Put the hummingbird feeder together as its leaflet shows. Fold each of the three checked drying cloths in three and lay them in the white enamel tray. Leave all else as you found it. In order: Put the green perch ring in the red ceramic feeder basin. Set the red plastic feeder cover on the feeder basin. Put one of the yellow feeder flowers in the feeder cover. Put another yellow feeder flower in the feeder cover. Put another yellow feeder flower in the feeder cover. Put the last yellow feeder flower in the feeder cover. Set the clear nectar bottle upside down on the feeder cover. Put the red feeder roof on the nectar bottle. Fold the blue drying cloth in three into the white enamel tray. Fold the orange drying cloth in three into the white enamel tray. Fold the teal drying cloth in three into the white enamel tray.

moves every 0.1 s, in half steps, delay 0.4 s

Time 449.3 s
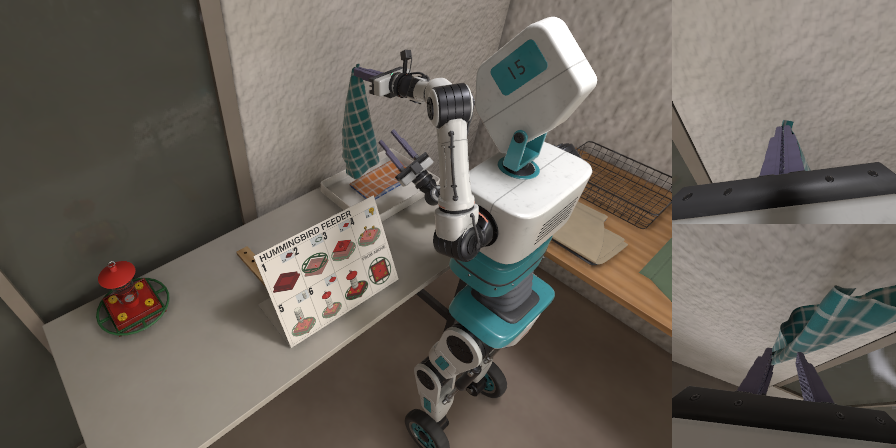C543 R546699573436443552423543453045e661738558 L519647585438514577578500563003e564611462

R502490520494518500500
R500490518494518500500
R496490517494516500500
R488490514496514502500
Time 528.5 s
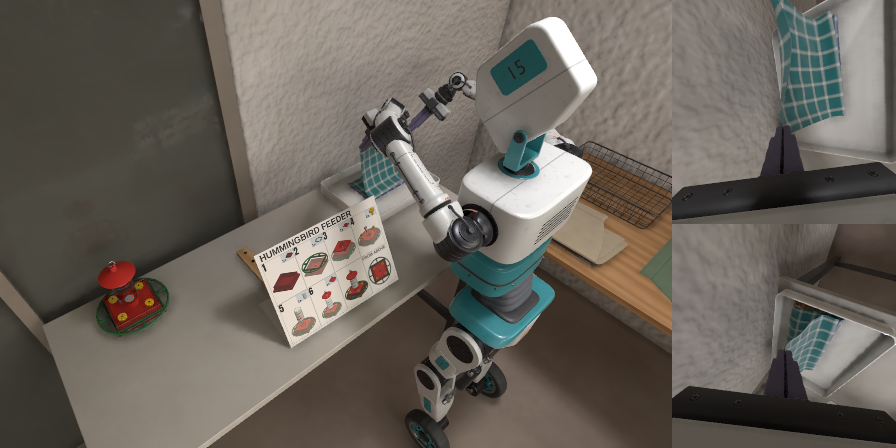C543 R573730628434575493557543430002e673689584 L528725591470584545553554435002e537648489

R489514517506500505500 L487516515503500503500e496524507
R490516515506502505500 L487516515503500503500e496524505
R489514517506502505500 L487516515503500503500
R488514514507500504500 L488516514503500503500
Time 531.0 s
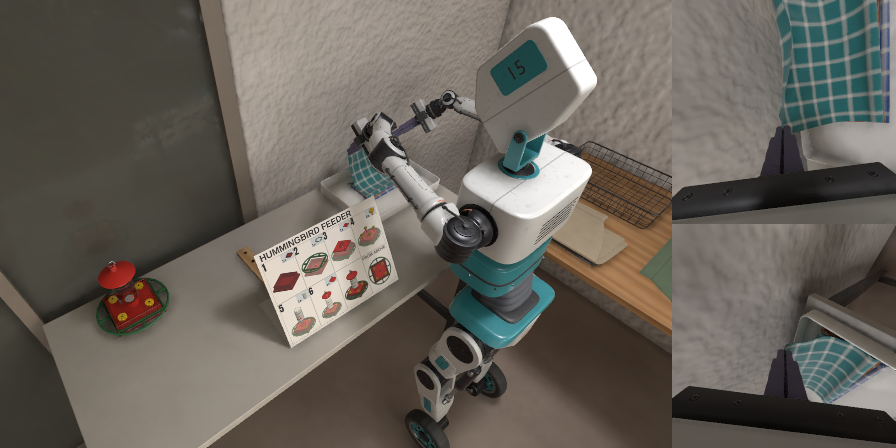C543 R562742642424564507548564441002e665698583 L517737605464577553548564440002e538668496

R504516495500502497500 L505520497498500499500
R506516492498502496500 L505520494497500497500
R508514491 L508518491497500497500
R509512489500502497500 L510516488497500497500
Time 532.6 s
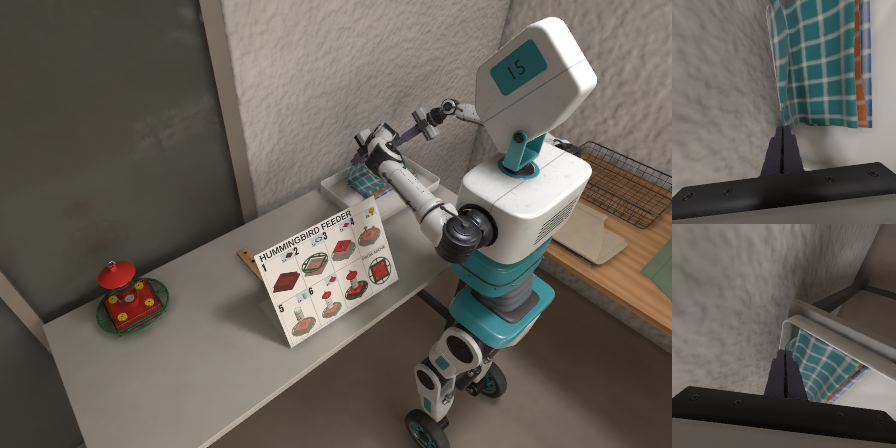C543 R566751638430570512550561438002e671698582 L521748600465580549550560438002e535671496

R510510488500500497500 L512512486
R510510488500502497500 L512512486497500500500
R510510488500502497500 L512512486
R509510487500502497500 L512514486497498497500
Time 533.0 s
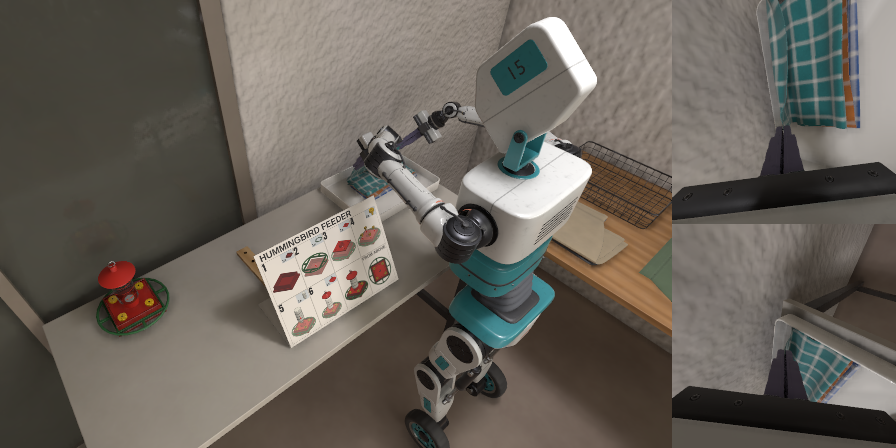C543 R568753636431572513551559437002e675699582 L523751597465581547551559437002e535671495

R509510489 L510512488
R508508491500500497500 L509510489497500497500
R505506494 L506506492
R504504495 L505504494
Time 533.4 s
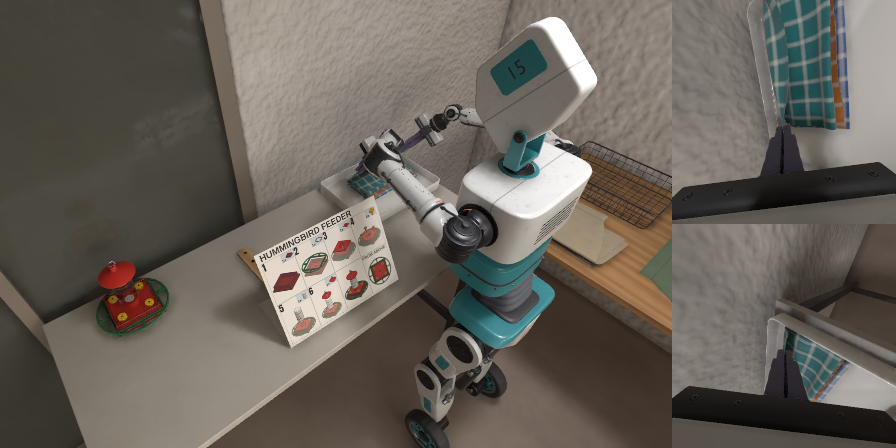C543 R571755633433573513551558437002e677698582 L526753594466582546551557436002e534670495

hold
hold
hold
R500500500500502500500
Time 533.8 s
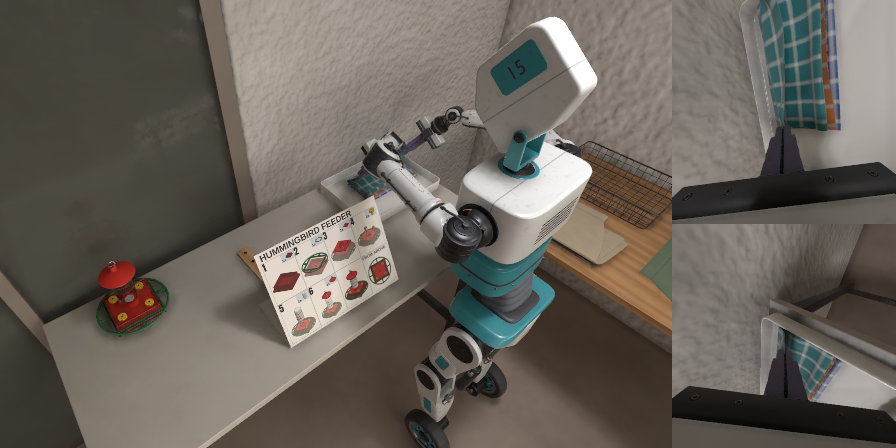C543 R572757631434574513552557437002e679698581 L528755592467583544553555435002e534670494

hold
hold
hold
hold
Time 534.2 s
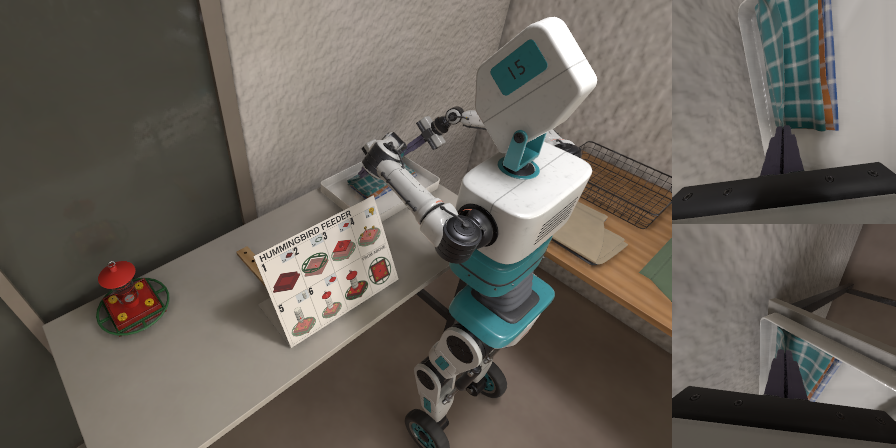C543 R572757631434574514552557437002e680698581 L528756591467583544553555435002e534670494

R501502498 L501502498
R504504495 L504504495
R506506492501500498500 L504508493
R506506492 L506508490
R508508491500502497500 L510510488498500499500
R510512488500502497500 L510510488
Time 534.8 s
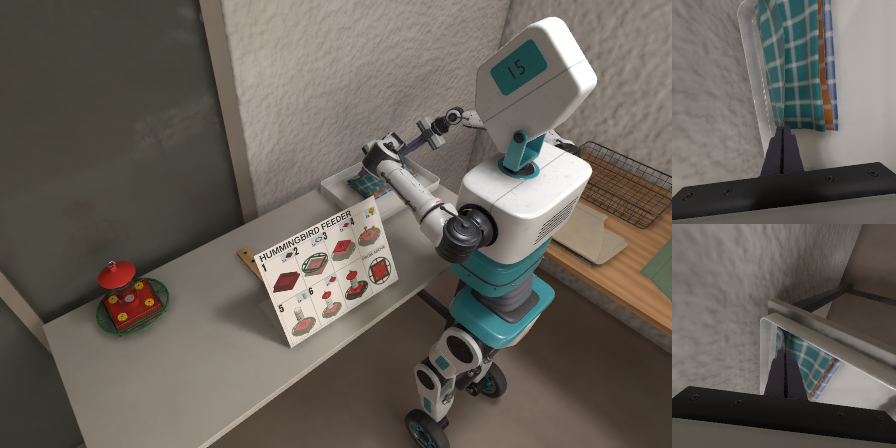C543 R573757630435574514551557436002e680698581 L528756591467583544553555435002e534670494

R512512486500502497500 L512512486
R512510486 L512512486497500500500
R510510488500500497500 L513512488
R510512488 L513514488
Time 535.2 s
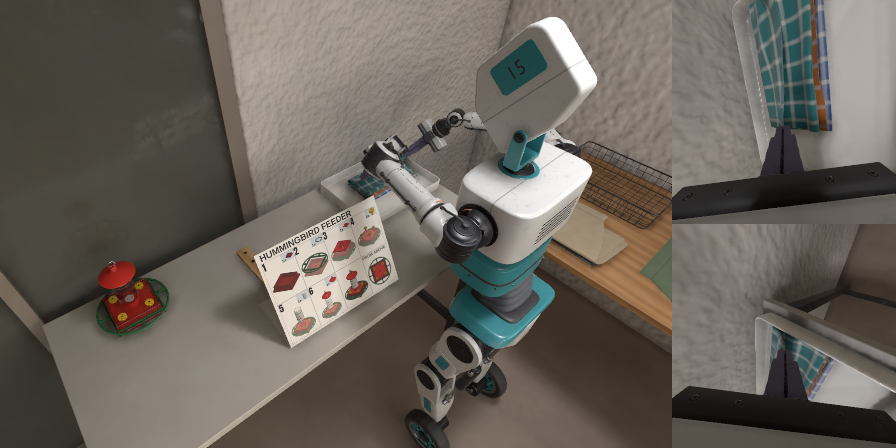C543 R574759628436575515552557436002e682698581 L530758589467584544553555435002e533670494

R512512486500502497500 L510514488498500499500
R512510486500502497500 L510512485497498500500
R509508489 L509510487497498500500
R508508491500500497500 L508508491
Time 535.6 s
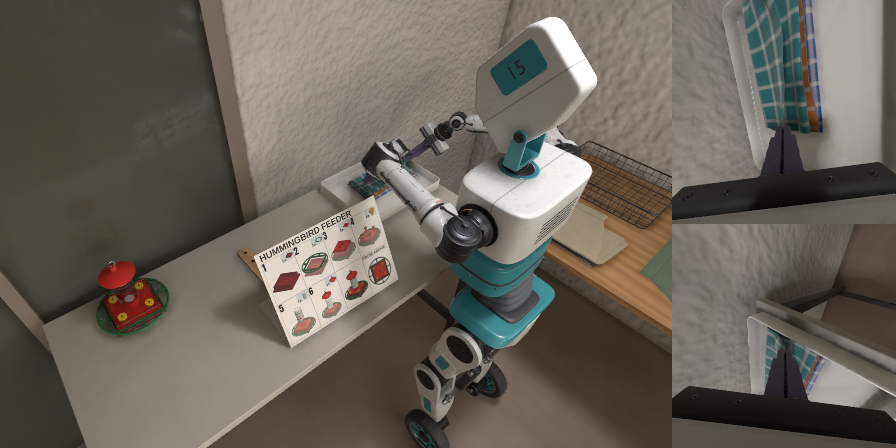C543 R577762625437576515552556436002e684698580 L532761586467584543553554435002e533669494

R505506494 L505508494498500499500
R502504494 L505506494
hold
hold
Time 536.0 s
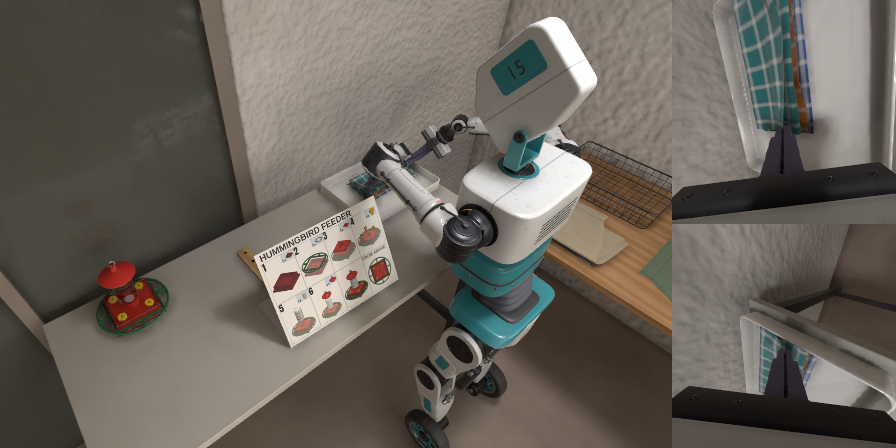C543 R579764623439577516553555435002e687698580 L534763583467585541553553434002e533669494

hold
hold
R501496498500500500528 L501496498500500500528
R503490497 L503490497
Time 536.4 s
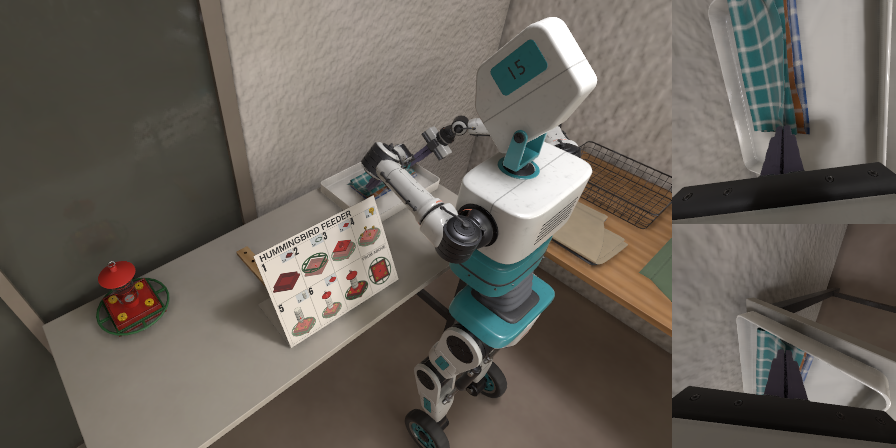C543 R579764622439578516553555435002e687698580 L535764582467585541554553434002e533670494

R504488495 L504488495
R506490492 L506490492
R510492488 L510494488
R513492485 L513494485
R516492482 L514492480
R517492477 L515490479
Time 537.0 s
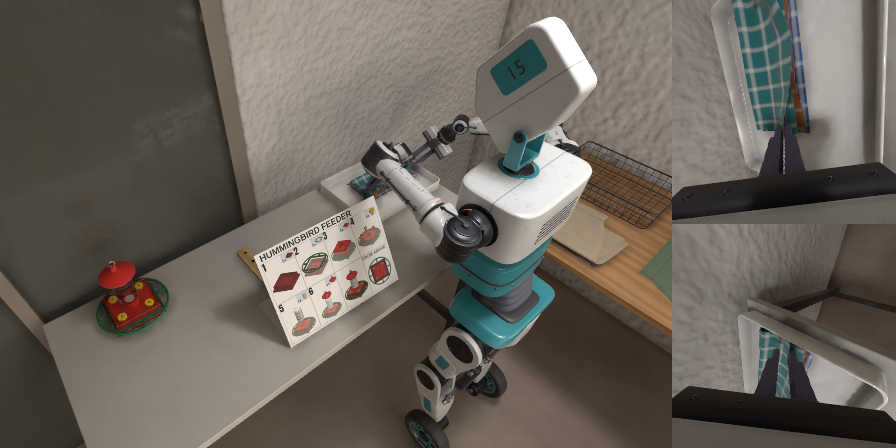C543 R580763621439578516553555435027e688698580 L536762582467585541554553434014e533668493

R518490479 L518488479
R517486480 L517486480
R517480480 L517482480
R514472480 L516472482
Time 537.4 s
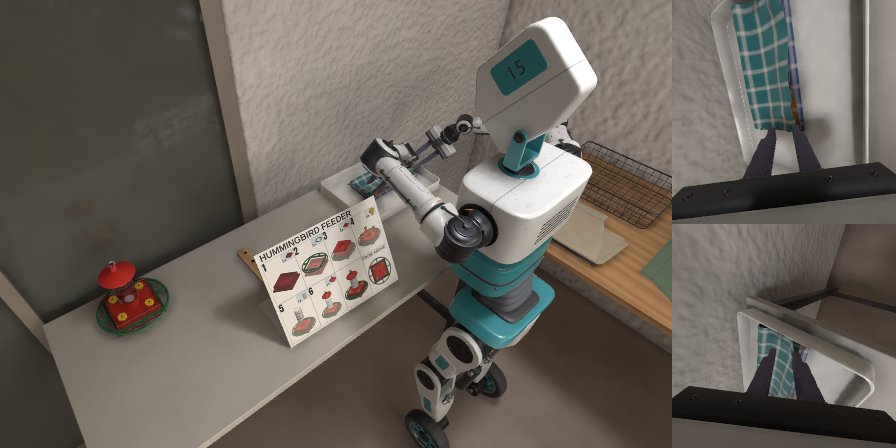C543 R583761618439578516553555435030e692696579 L538761578467585541554553434030e532665492

R510460485 L513458485
R509448489 L509448489
R508438491e513474498 L505440491e503458484
R506432492 L506434492
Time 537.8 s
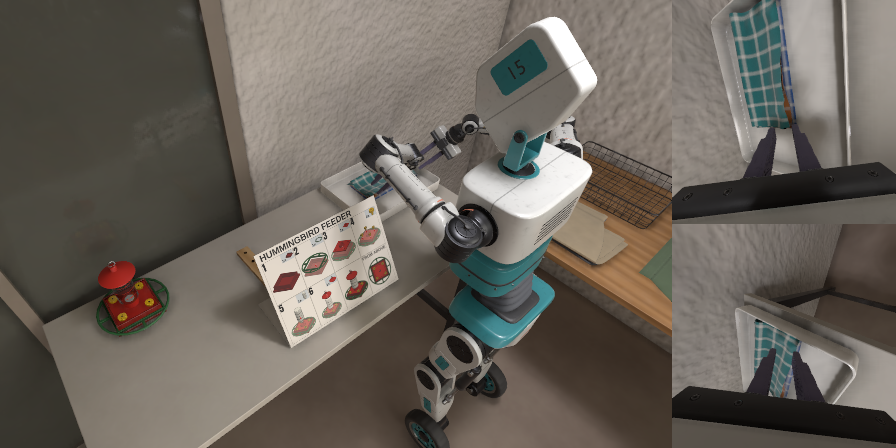C543 R587758613439578516553555435030e697694577 L542758574467585541554553434030e531661491

R504426495 L505426494
R502424494 L504422495
R503422497 L503422497
R501422498 L501422498
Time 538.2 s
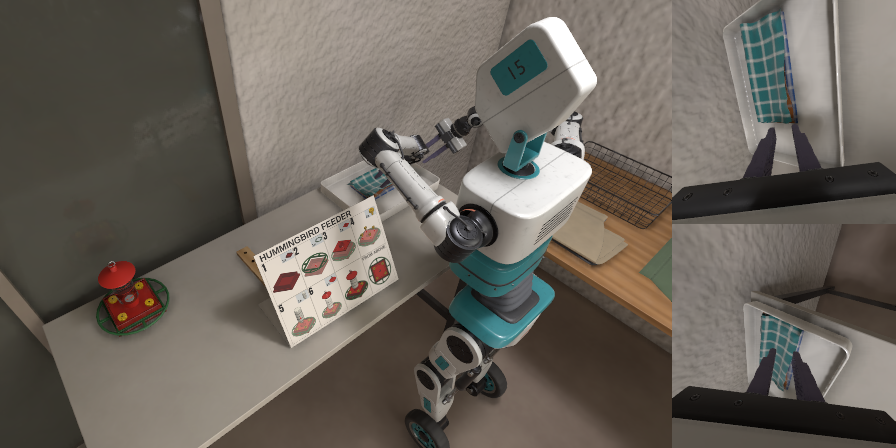C543 R589747611439578516553555435030e701690576 L544747571467585541554553434030e531654487

R501426498 L500424500
R500432497 L501432498
R500440500 L501442498
R500452500 L500452500
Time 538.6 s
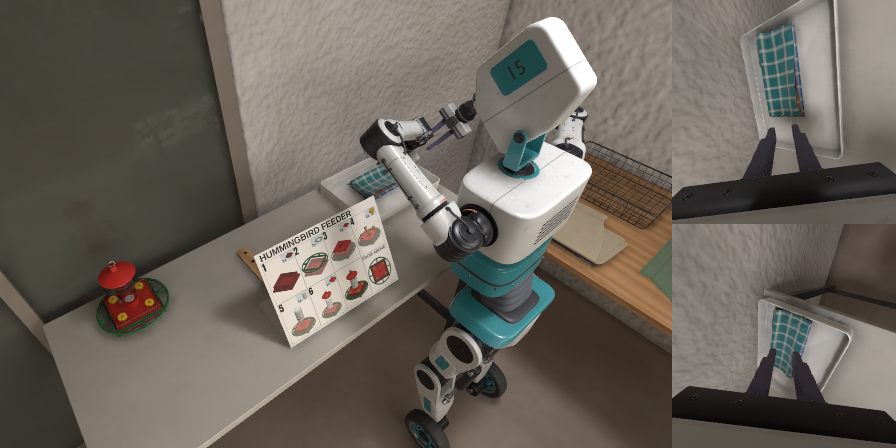C543 R590730610439578516553555435030e702686576 L545730570467585541554553434030e531645483

R499466502 L499466502
R497478500 L499478502
hold
L500498500
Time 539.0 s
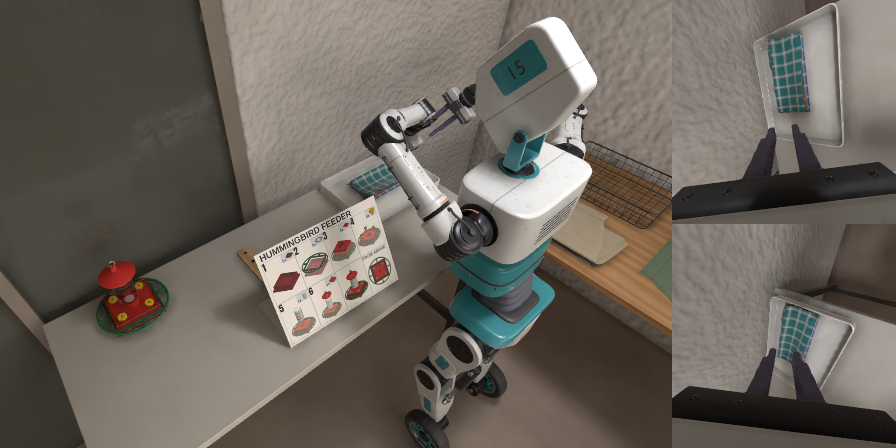C543 R590715609439578516553555435030e700682577 L545715570467585541554553434030e531640479

hold
hold
hold
hold
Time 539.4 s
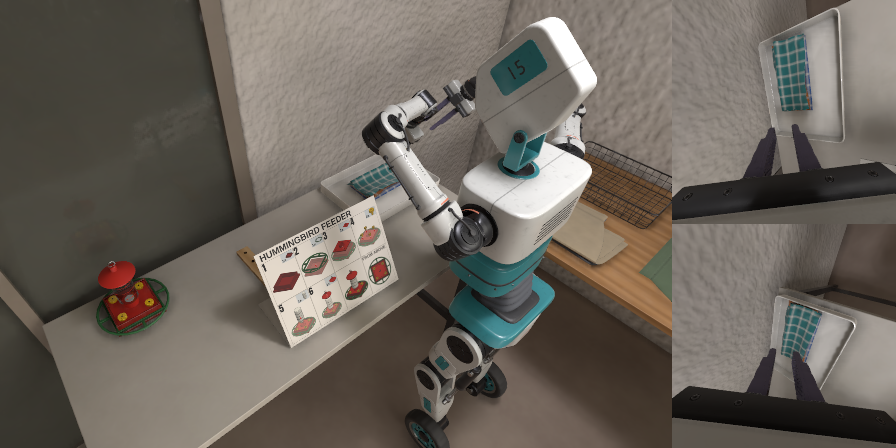C543 R590710609439578516553555435030e699681578 L545709570467585541554553434030e531638478

hold
hold
hold
hold
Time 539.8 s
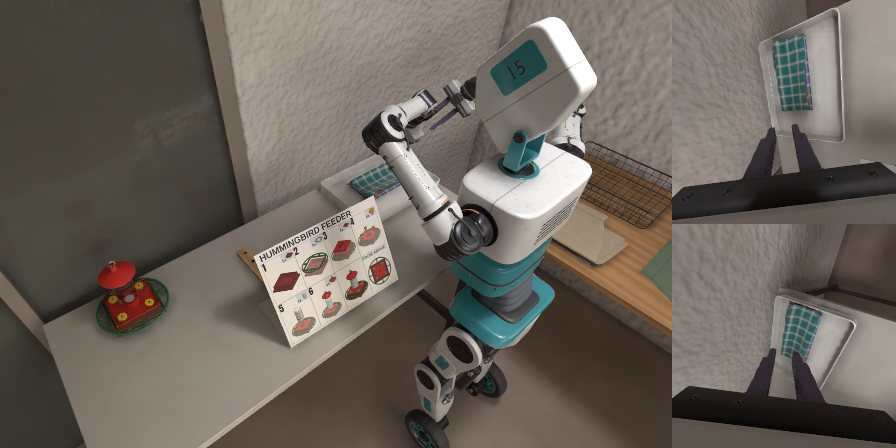C543 R590710609439578516553555435030e699681578 L545709570467585541554553434030e531638478

hold
hold
hold
